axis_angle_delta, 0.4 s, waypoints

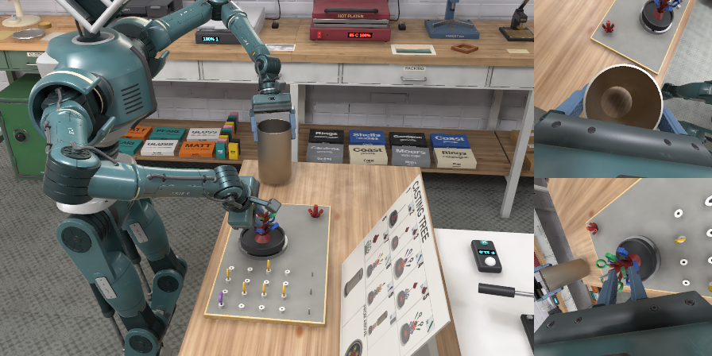R 458 -221 124, 21 58 -79, -3 -80 -60, 20. L 455 147 148, 14 -54 -83, -96 -26 0, 99. Base. Camera 631 -1253 866, -12 85 -52, 99 13 -2

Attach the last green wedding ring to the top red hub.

right position: 0.0 -0.8 1.4; rotation: -0.23 -0.21 0.95 1.6; gripper: 2.5
left position: -0.1 0.0 0.3; rotation: -0.66 -0.75 0.03 0.1; gripper: 8.6
base: 0.0 0.0 0.0
